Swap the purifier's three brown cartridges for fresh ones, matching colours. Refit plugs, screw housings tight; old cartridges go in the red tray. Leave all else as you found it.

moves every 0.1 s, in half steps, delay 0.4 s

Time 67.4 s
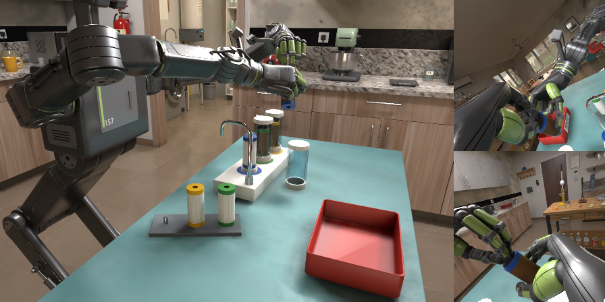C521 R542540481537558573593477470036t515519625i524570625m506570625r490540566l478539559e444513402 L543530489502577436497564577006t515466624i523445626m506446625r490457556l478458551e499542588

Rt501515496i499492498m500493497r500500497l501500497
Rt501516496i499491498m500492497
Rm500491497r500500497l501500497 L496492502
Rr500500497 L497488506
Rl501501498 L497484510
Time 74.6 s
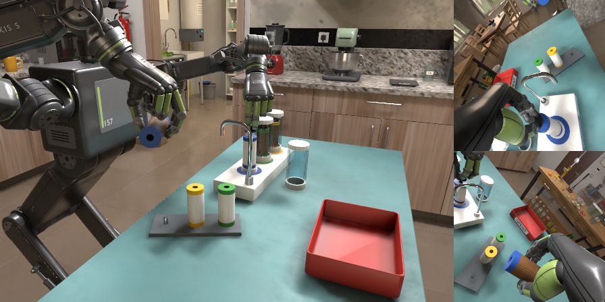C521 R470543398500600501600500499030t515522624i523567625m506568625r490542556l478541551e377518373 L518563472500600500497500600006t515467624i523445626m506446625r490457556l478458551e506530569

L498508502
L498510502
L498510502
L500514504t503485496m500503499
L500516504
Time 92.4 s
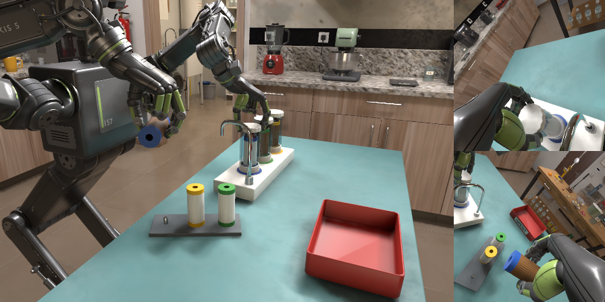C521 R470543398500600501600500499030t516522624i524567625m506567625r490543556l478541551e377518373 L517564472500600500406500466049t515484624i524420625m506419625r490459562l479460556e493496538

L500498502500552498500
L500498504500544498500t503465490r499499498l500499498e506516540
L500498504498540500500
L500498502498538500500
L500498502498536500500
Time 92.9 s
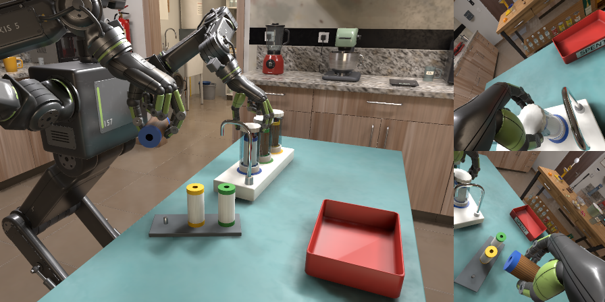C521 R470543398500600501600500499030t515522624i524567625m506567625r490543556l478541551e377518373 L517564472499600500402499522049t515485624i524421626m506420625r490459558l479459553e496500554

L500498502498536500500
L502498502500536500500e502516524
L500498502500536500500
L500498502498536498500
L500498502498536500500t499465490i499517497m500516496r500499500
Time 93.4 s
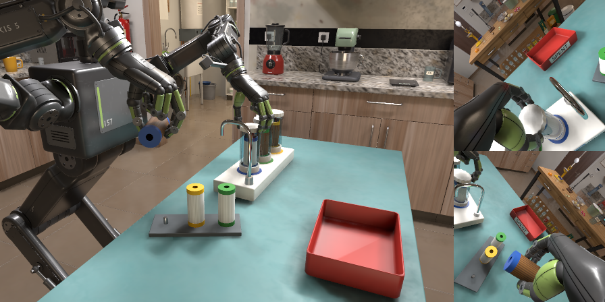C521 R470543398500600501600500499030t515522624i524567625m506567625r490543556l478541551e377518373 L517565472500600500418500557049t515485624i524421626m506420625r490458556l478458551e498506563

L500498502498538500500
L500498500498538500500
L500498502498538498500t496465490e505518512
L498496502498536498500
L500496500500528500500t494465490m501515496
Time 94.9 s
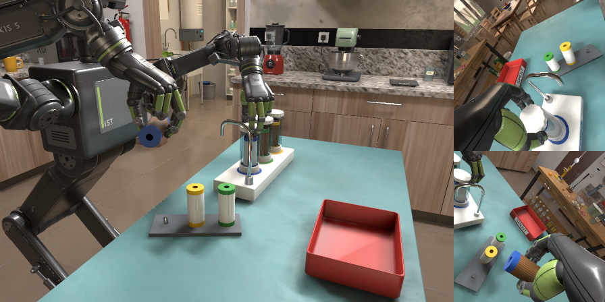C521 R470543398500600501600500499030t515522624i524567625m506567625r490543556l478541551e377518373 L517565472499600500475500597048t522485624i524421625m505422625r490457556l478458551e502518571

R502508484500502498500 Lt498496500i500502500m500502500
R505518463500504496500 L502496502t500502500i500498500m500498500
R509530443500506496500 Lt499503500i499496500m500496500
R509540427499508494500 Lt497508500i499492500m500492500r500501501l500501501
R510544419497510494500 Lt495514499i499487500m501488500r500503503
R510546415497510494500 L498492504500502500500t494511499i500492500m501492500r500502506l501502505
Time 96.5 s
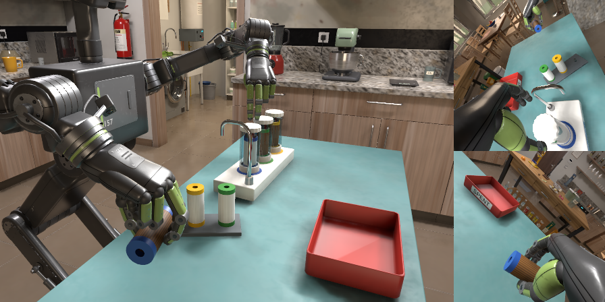C521 R478569351512599498598487482030t515522624i524567625m506567625r490543556l478541551e374533370 L518552469500600500501500600074t516498624i524409626m506409625r490460563l478461558e503518566

R505522451 L500480478498542500500e501500430
R503512472498504498500 L500482480500536500500
R503502492498502498500 L499488488500524498500
R500496502 L497492494500514498500
hold
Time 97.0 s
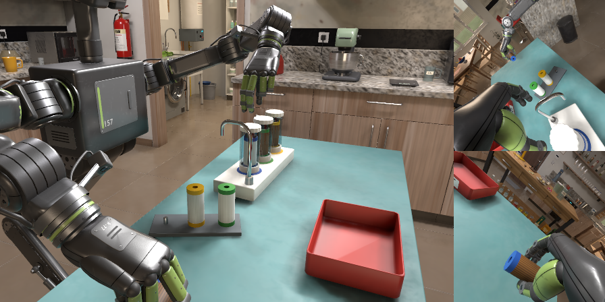C521 R481582328518598496595482474030t515522624i524567625m506567625r490543556l478541551e382535369 L518546461500600500543500590074t516497624i524409626m506409625r490460566l478461560e506519549

L500496502500502500500
L500498504
hold
B500499502
B499497510
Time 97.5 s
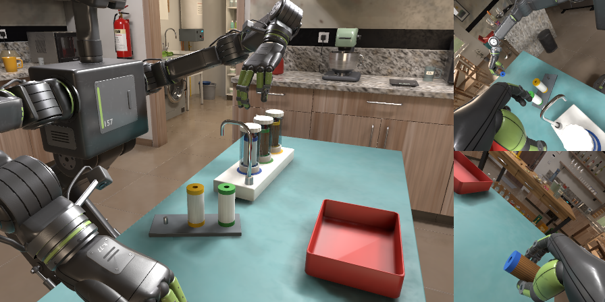C521 R482583324519598495594480473030t515522624i524567625m506567625r490543556l478541551e384536369 L518544457500600500561500580074t516497624i524409626m506409625r490460566l478461560e505519539

B497494522
B496490536
B495487547
B494484557
B493482565
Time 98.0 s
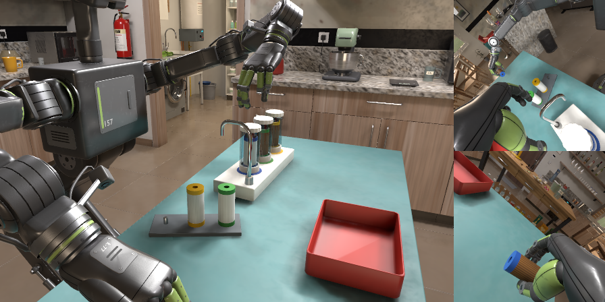C521 R484584325519598495594480474030t515522624i524567625m506567625r490543556l478541551e385536368 L519544458500600500560500580074t516497624i524409626m506409625r490460566l478461560e504519539

B493480570
Rt502515497m499492496 B493479573
R498496502 B493479574
B493480572
B494481568
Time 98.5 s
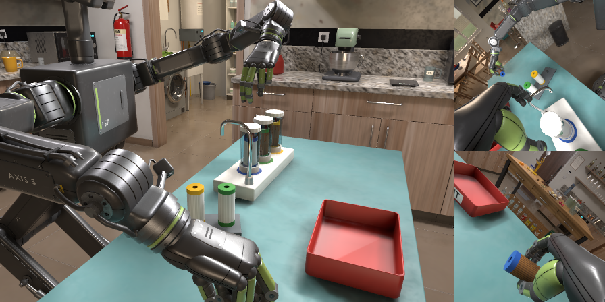C521 R510584338520598499598480492030t515522624i524567625m506567625r490543556l478541551e405536362 L519544476500600500544500590074t516497624i524409626m506409625r490460566l478461560e490519552

B494483561
B494485553
B495488542
B497492530
B499496517
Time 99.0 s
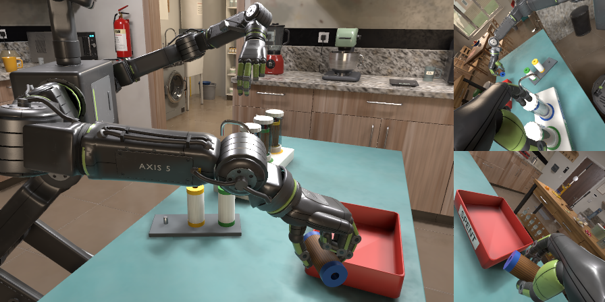C521 R543584365519598504596480519030t516522624i524567625m505566624r490543556l478541551e436536359 L515544500500600500517500598074t516497624i524409626m506409625r490460566l478461560e466519566

Rt500515497m500493498
hold
hold
hold
hold
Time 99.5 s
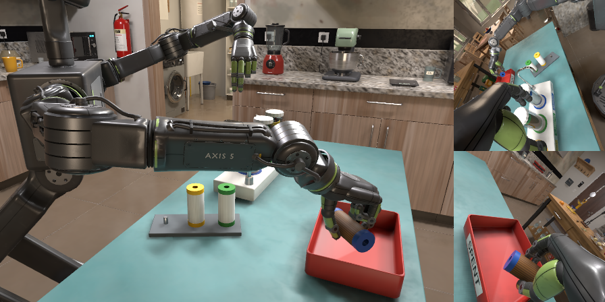C521 R557584382518598507593480532030t516522624i524567625m505566624r490543556l478541551e452536362 L509543512500600500503500600074t516497624i524409626m506409625r490460566l478461560e451519570

hold
hold
hold
R501484510500498500500
R504476516
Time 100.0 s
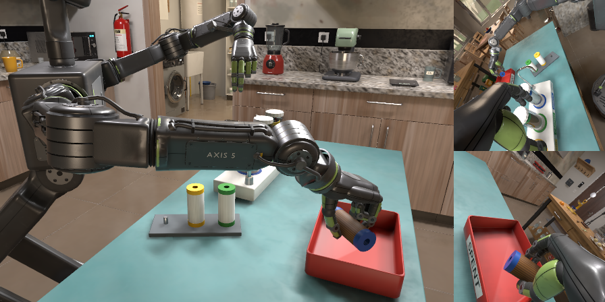C521 R557583382519598507593480532030t516522624i524567625m505566624r490543556l478541551e452536362 L510544512500600500503500600074t516497624i524409626m506409625r490460566l478461560e452519570

R504490516500498500500
R501508512
R499510508500498498500t499515497
hold
hold
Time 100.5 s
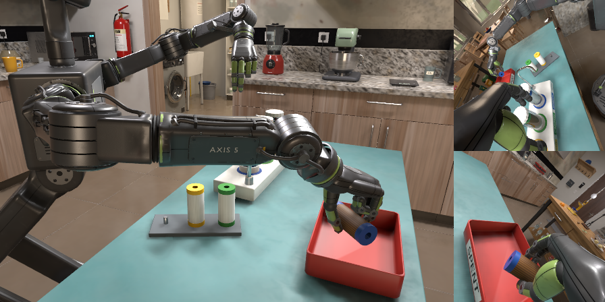C521 R558581384518598507592480533030t516522624i524567625m505566624r490543556l478541551e453535362 L510544512500600500503500600074t516497624i524409626m506409625r490460566l478461560e452519570

hold
hold
hold
R494514503
R490534505
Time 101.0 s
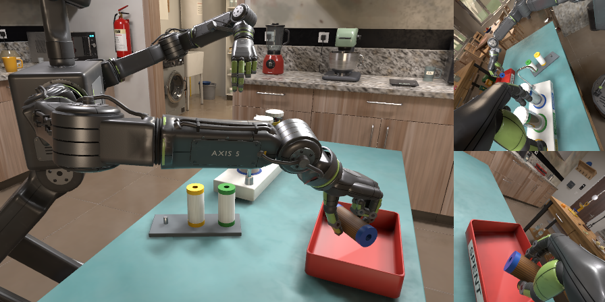C521 R559583385519598507592480534030t514522624i524566625m505567625r490543556l478541551e453536362 L510544512500600500503500600074t516497624i524409626m506409625r490460566l478461560e452519570

R492552503
R494558503t502515497
R496552502
R496538502
R496518502
hold
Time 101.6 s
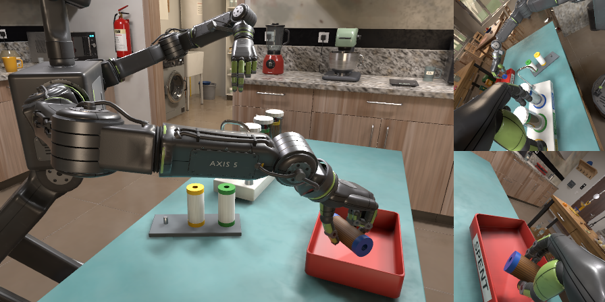C521 R558590386519598507592480534030t514522624i524566625m505567625r490543556l478541551e453538362 L510544512500600500503500600074t516497624i524409626m506409625r490460566l478461560e452519570

R498496502
hold
hold
R496500502
R496504502
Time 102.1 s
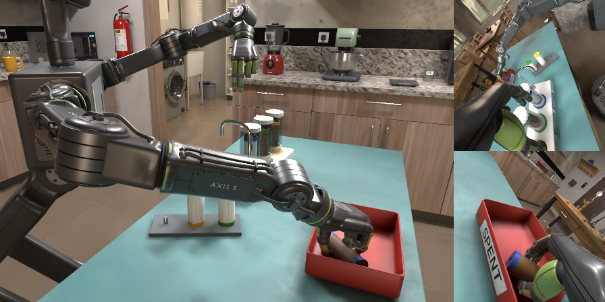C521 R558600386519598507592480534030t515522624i524566625m505567625r490543556l478541551e454541362 L510544512500600500503500600074t516497624i524409626m506409625r490460566l478461560e452519570

R496496502
hold
hold
R498496500
hold
hold
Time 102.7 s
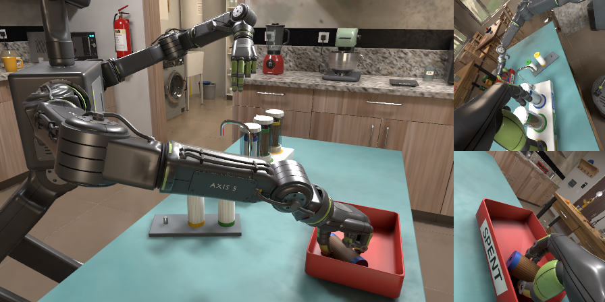C521 R558600386519598507592480534030t515522624i524566625m505567625r490543556l478541551e454541363 L510543512500600500503500600074t516497624i524409626m506409625r490460566l478461560e452519570

Rm501493498
Rt500507499i500497499m500497499
R496494502t500499500i500501500m499500500
Rt500498500i500502500m499502500
R498492502t500496500i500504500m500504500
R498478502498496502500t500495500i500508500m500508500r500498502l500499501
R498458502498494502500m501507500r500497504l500499503
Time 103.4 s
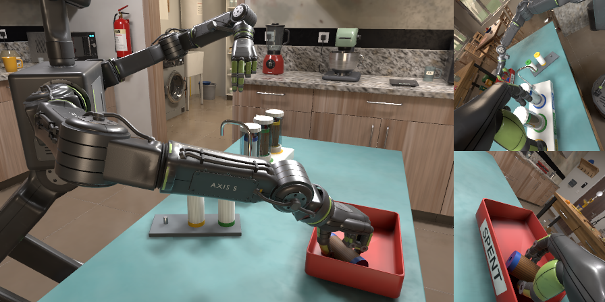C521 R558600386519598507592480534030t515522624i524567625m506567625r490543556l478541551e454541362 L510544512500600500503500600074t516497624i524409626m506409625r490460566l478461560e452519570

R496434504498490502500t500499500r500498507l501497504
R491416511496484504500t500501500l501499505
R475422535494476505500r500500503
R458438560495470507500t500501500r500500502l501500503
R445458576495470507500r500500502l500500502e494482497
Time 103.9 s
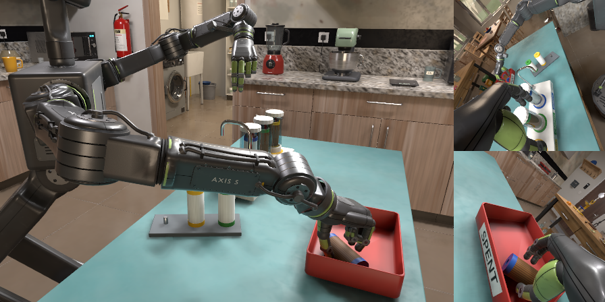C521 R558596386518598507591481537044t515516624i524575625m505575625r490541558l478541552e454540363 L510544512500600500503500600074t516497624i524409626m506409625r490460566l478461560e452519570

R439472580495470507500t500501500r500500502l500500502e494486497
R438478582495470509500r500500502e494488499
R440480584495472509500e500490502
R440480584495472507500e502488504
R440480584497470506500
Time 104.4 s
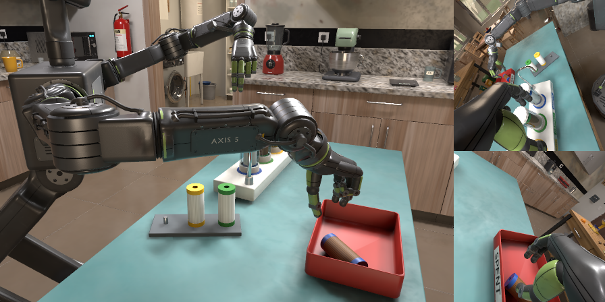C521 R549578397512599506581487557044t515517624i524576625m506576625r490540564l479539558e452535362 L510544512500600500503500600074t516497624i524409626m506409625r490460566l478461560e452519570

R443480580497472508500
R447482573497474508500
R459484556496480504500
R471490537498488502500
R486494517500494502500
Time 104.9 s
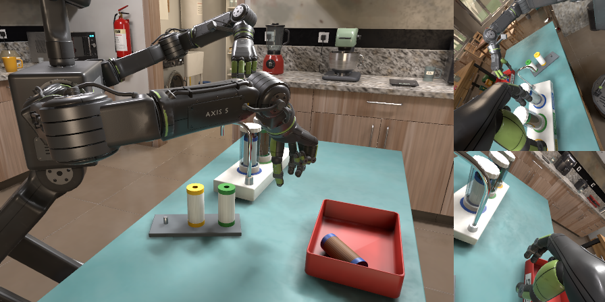C521 R533573420505600502563495578044t515517624i524576625m506576625r490540566l478539559e452532362 L510544512500600500503500600074t516497624i524409626m506409625r490460566l478461560e452519570

hold
hold
hold
B500501499
B502505492
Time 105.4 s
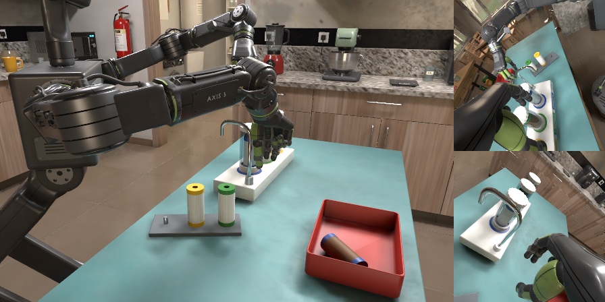C521 R523571432500600500550500587044t515517624i524576625m506576625r490540566l478539559e454530364 L510544512500600500503500600074t516497624i524409626m506409625r490460566l478461560e452519570

R496496502 B505513479
B509522464
B513530452
B516536441
B518540433
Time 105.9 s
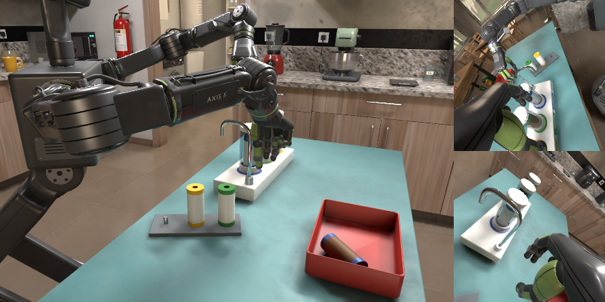C521 R523571432500600500550500586044t515517624i524576625m506576625r490540566l478539559e454530365 L510543511500600500504500600074t516497624i524409626m506409625r490460566l478461560e452519570

B519542430
B520543429
B519541432
B517537438
B514532447
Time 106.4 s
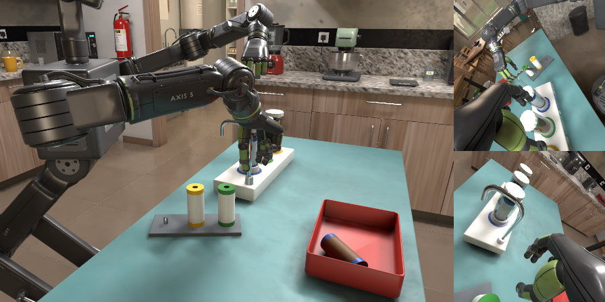C521 R516570425500600500566500575044t515517624i524576625m506576625r490540566l478539559e435530372 L519544506500600500523500597074t516497624i524409626m506409625r490460566l478461560e473519574

B510526458
B507517471
B503508486
hold
hold
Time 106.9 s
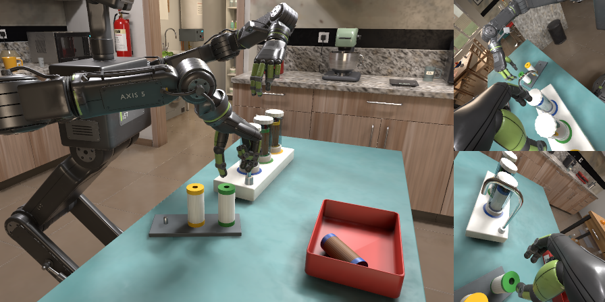C521 R505571418500600500582500557044t515517624i524576625m506576625r490540566l478539559e414530386 L528544495500600500546500589074t516497624i524409626m506409625r490460566l478461560e500519572

hold
hold
hold
R499508506t500495500i500505500m500505500 L501514506
R494518505 L498532504500498500500
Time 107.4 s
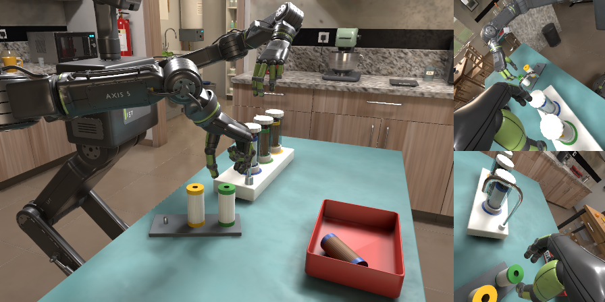C521 R502570416500600500585500552044t515517624i524576625m506576625r490540566l478539559e409530390 L529543492500600500551500586074t516497624i524409626m506409625r490460566l478461560e506519571

R494520503 L498548504500496500500
R496516502 L498556504500496500500
R498510502 L500550504500496500500
L500536504
L498516502e500504504
